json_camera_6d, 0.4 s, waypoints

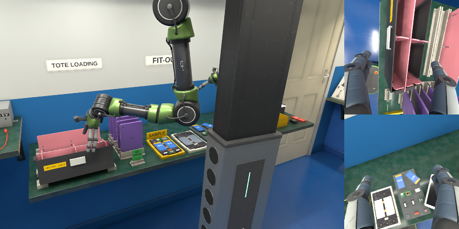R 238 -162 1571, -23 47 85, 96 -1 27, 126, tips 0 -75 146, 12 74 147, -12 74 147. L -391 120 1130, -34 86 37, -46 -50 74, 126, tips 0 75 146, 12 -72 147, -12 -72 147. Base. Camera 1542, 3 -93 -37
{"right": {"position": [0.238, -0.162, 1.571], "rotation": [-0.136, -0.883, 0.449, 0.964, -0.012, 0.267], "gripper": 0.126, "thumb": [0.000, -0.075, 0.146], "index": [0.012, 0.074, 0.147], "middle": [-0.012, 0.074, 0.147]}, "left": {"position": [-0.391, 0.120, 1.130], "rotation": [-0.819, -0.084, -0.567, -0.459, -0.497, 0.736], "gripper": 0.126, "thumb": [0.000, 0.075, 0.146], "index": [0.012, -0.072, 0.147], "middle": [-0.012, -0.072, 0.147]}, "base": [0.000, 0.000, 0.000]}

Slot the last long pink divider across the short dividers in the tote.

{"right": {"position": [0.237, -0.162, 1.571], "rotation": [-0.136, -0.883, 0.449, 0.964, -0.012, 0.267], "gripper": 0.126, "thumb": [0.000, -0.075, 0.146], "index": [0.012, 0.074, 0.147], "middle": [-0.012, 0.074, 0.147]}, "left": {"position": [-0.456, 0.120, 1.149], "rotation": [-0.870, -0.099, -0.483, -0.467, -0.149, 0.871], "gripper": 0.126, "thumb": [0.000, 0.075, 0.146], "index": [0.012, -0.074, 0.146], "middle": [-0.012, -0.074, 0.146]}, "base": [0.000, 0.000, 0.000]}
